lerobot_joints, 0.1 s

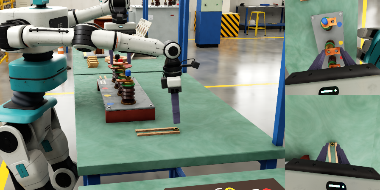R joints 93 13 -114 33 -69 75 10, 671 -217 53, 10 2 -99, 14 -99 0, 34. L joints 107 18 -87 98 -73 96 13, 404 27 210, 0 0 -100, -93 -37 0, 63. Torso joints 370. Base. Camera 761 -1531 532, -16 95 -28, 99 17 0
{"right_j1.pos": 93.3, "right_j2.pos": 12.9, "right_j3.pos": -114.0, "right_j4.pos": 33.0, "right_j5.pos": -69.4, "right_j6.pos": 74.6, "right_j7.pos": 9.8, "right_grip.pos": 27, "left_j1.pos": 106.9, "left_j2.pos": 18.1, "left_j3.pos": -87.1, "left_j4.pos": 97.8, "left_j5.pos": -73.0, "left_j6.pos": 95.8, "left_j7.pos": 12.5, "left_grip.pos": 49, "t1.pos": 370.0, "forward.pos": 0.0, "left.pos": 0.0, "turn_left.pos": 0.0}

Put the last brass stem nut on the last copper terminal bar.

{"right_j1.pos": 93.2, "right_j2.pos": 12.9, "right_j3.pos": -114.0, "right_j4.pos": 33.0, "right_j5.pos": -69.4, "right_j6.pos": 74.6, "right_j7.pos": 9.7, "right_grip.pos": 27, "left_j1.pos": 106.3, "left_j2.pos": 17.9, "left_j3.pos": -87.4, "left_j4.pos": 97.9, "left_j5.pos": -73.7, "left_j6.pos": 95.2, "left_j7.pos": 12.6, "left_grip.pos": 43, "t1.pos": 370.1, "forward.pos": -0.2, "left.pos": 0.0, "turn_left.pos": 0.0}
